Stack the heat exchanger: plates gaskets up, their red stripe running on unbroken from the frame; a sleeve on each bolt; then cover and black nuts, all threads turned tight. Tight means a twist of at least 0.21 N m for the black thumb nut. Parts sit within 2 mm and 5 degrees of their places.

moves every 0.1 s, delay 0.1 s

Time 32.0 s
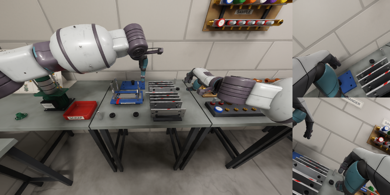C538 R557574372486580558499441581026t521535653i529581655m506581654e660543252 L489566392499597525502525403119t521512652i530372654m506372655e383532308 E499537

L501520502503500500500e499511500
L500518501e499511500
R500500500 L500518500e499509500
L500515500
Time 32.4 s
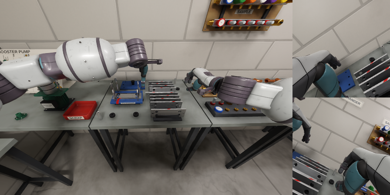C538 R557574372486580558499441581026t521535653i529581655m506581654e660543252 L489574393499596528502528404119t521512652i530372654m506372655e383536308 E499537

L500510500
L500506499
hold
hold
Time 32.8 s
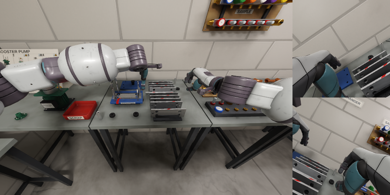C538 R557574372486580558499441581026t521535653i529581655m506581654e660543252 L489578393499596528502528404119t521512652i530372654m506372655e383538308 E499537

hold
L500509501
L500517502
L501522502
L503520502500499500500e504507502
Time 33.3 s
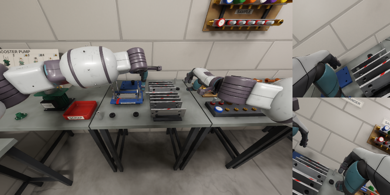C538 R557574372486580558499441581026t521535653i529581655m506581654e660543252 L489581393499596528502528404119t521512652i530372654m506372655e383541308 E499537

L508513501
L513505500
L517502500
L519500501t501500500
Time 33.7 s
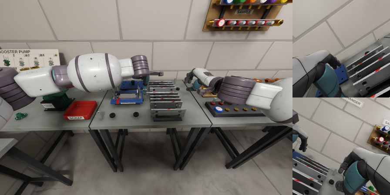C538 R557574372486580558499441581026t521535653i529581655m506581654e660543252 L492587394499596527503527404119t520512652i530372654m506372655e386543310 E499537

L521500501
L522500500t502500500e519498509
L522500500e517497508
L521499501e518498508
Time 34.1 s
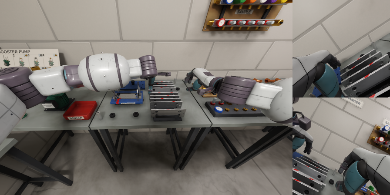C538 R557574372486580558499441581026t521535653i529581655m506581654e660543252 L502587394499596527503527404119t521512652i530372654m506372655e395543314 E499537

L520500501e517500507
L517500500e515500506
L510500500
hold
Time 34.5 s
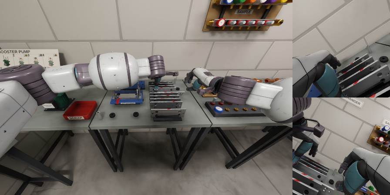C538 R557574372486580558499441581026t521535653i529581655m506581654e660543252 L509587394499596527503527404119t521512652i530372654m506372655e400543316 E499537

Lt501500499
hold
L500499500t500494502i500502500m500501500
L498491501t500491502i500506500m500505500
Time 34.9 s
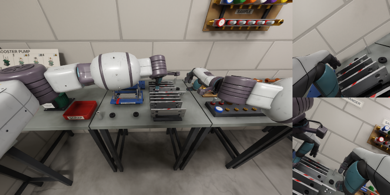C538 R557574372486580558499441581026t521535653i529581655m506581654e660543252 L510587394499596528503528404119t522512651i530372654m506372655e401543317 E499537

L494481500t500488501i500509500m500508500
L488469497499500500500t500488500i500509500m500510500e488482495
L482462494497501500500t500495500i500510500m500511500e484477493
R497502499 L473462488494500500500t499497500i500506500m500505500e478480490
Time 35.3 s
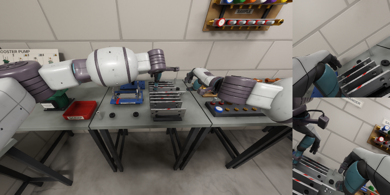C538 R557574372486580558499441581026t521535653i529581655m506581654e660543252 L507577393499596527503527404094t522497653i530384654m506382655e397536315 E499537

R494506499 L467471481491500500500t500497500i500505500m500505500e473485487
R490510499501500499500 L465473479490501500500t500497500i500501500m500501500e472484485
R487513499 L464474479490501500500t500490501i500506501m500503500e473483484
R487515500 L465474478490500500500t500499500i500501500
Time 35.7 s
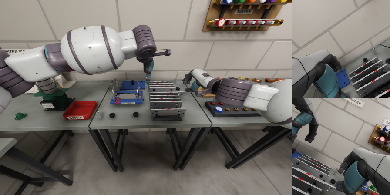C538 R555576372487580559499441581026t521535653i529581655m506581654e659544254 L495566386499599517502517401086t522495653i530389654m506387655e388531310 E499537

R489515501 L466476479490500501500t500497500i500503500m500502500
R492512502 L473480484492501501500t500504500i500498500
R495509502500499500500e498500505 L482487489494501500500t500503500i500498500
R498506502 L490494494496500500500
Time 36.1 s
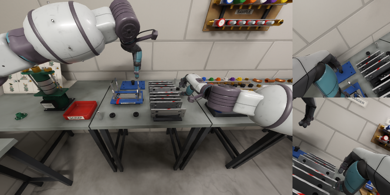C538 R550582372487580559499440580026t521535653i529581655m506581654e657547259 L481555377499600504501504400081t521491654i530392655m506389655e378526304 E499537

hold
hold
hold
R500503503t500503500i501497500m500497500
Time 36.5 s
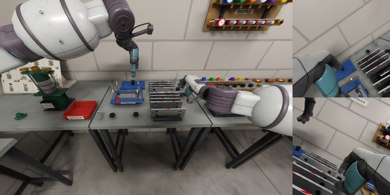C538 R550583373486580559498440580026t521535653i529581655m506581654e656546259 L478554376499600501501501400084t521494654i530390655m506389655e376526303 E499537

R500507505500501499500t500505500i501495500m500495500
R500509507i500495500m500495500
R500510507t500504500i500495500m500495500
R500509506t500503500i500495500m500495500
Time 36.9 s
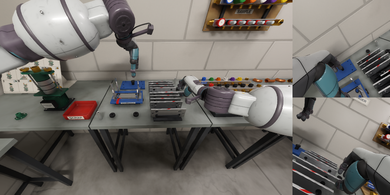C538 R550586374488580559498440580018t522539653i530576655m506577654e656547261 L478554376499600501501501400084t521494654i530390655m506389655e376526303 E499537

R500508505t500503500i500495500m500495500
R500506504t500504500i500495500m500495500
R500505503i500494500m500495500
R500503502t500504500i500494500m500495500
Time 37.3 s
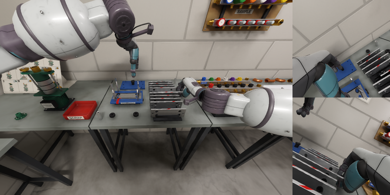C538 R550589377488580559498440580008t522543653i530571655m506571655e655549262 L478554376499600501501501400084t521494654i530390655m506389655e376526303 E499537

Rt499504500m500495500
Rt499500500i500498499m500499500
Rt500506498i500495498m500499499
R500498500t501511496i499492497m500497498 L500500500
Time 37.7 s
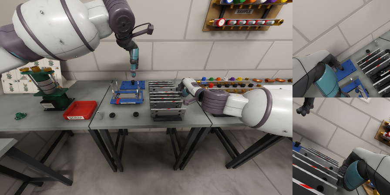C538 R550590377488580559498440580002t521544654i530567655m506567655e655549263 L478554376499600501501501400084t521494654i530390655m506389655e376526303 E499537

R500495499t502514495i499490496m500496497
R500493499
R500493500t502513496i500490496m500495498
R500495500
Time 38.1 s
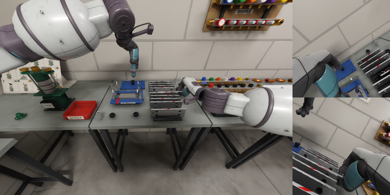C538 R550588377488580559498440580000t521546653i530566655m506566654e655549262 L478553376499600501501501400084t521494654i530390655m506389655e376526303 E499537

hold
hold
hold
R500490500 L501499501498500500500
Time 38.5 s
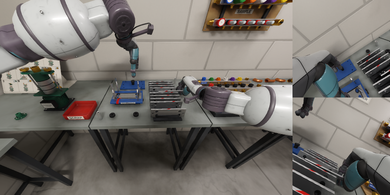C538 R550587377488580559498440580000t521546653i530565655m505566654e655548262 L478554376499600501501501400084t521494654i530390655m506389655e376526303 E499537

R500479500e501490499 L503498503495500500500
R500465500e501484499 L505496505491500500500
R498456499501500501500e501484499 L506495506487499500500
R486456496504500501500e498487506 L506495507485499500500
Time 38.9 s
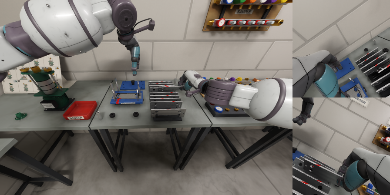C538 R550576377488580559499440580000t522546653i530565655m505566654e655545262 L480553377499600490502490400084t521494654i530390655m506389655e379525305 E499537

R472463492507500500500e490492518 L507494508484500500500
R458476489511500500500e483501529 L507495509484500500500
R451488487513500500500e479510535 L507495508484500500500
R447496485514500500500e473516541 L508497507484500500500
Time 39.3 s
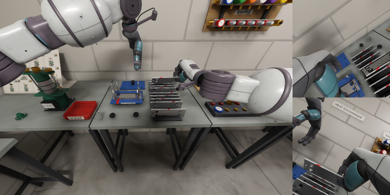C538 R533562373487570570499429570000t521546653i530565654m505566654e649543273 L483550379500593464502464407084t521494654i530390655m506389655e393522312 E499537

R447496485515500500500e466517544 L509499505485500500500
R448497485514500501500e464518543 L511511496489500500500
R452497486513500501500e462516540 L512522489493500500500
R462497489510500500500e468512531 L509523487
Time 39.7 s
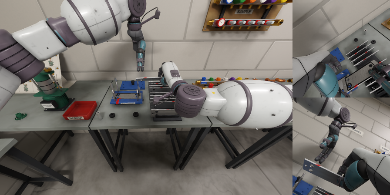C538 R511559367487554583499416554000t521546653i530565654m505566654e633550291 L488554377500585448502448415084t521494654i530390655m506389655e401524315 E499537

R474498493507500500500e477509521 L506516490
R488499496 L503507494
hold
hold
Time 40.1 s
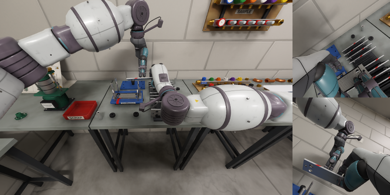C538 R504558365487549586499413549000t521546653i530565654m505566654e627552297 L490558374500585447502447415084t521494654i530390655m506389655e400526315 E499537

hold
L499507496498499499500i500501500m500502500
L499512492496499497500t500497500i500504500m500505500
L499512492496500497500t500493500i500508500m500508500e493507498
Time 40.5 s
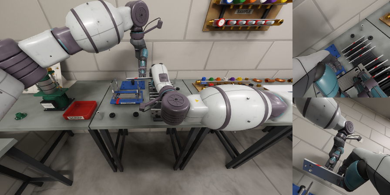C538 R504558365487549586499413549000t521546653i530565654m505566654e627552297 L490560373501584446502446416083t521494654i530390655m506390655e399527315 E499537

L499508494497500498500t500490500i500510500m500510500
Lt500490500i500511500m500511500
R500500500 L500502499t500491500i500511500m500511500
Lt500491500i500505500m500505500
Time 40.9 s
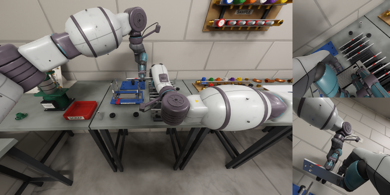C538 R504559365487549586499413549000t521546653i530565654m505566654e628552297 L489563371503582443501443418060t521483654i530403655m506403655e397530315 E499537

Lt500502500i500501500m500500499
Lt500493499i500506499m500502499
Lt501482496i500514497m500507498
Lt502474495i500518496m500509498
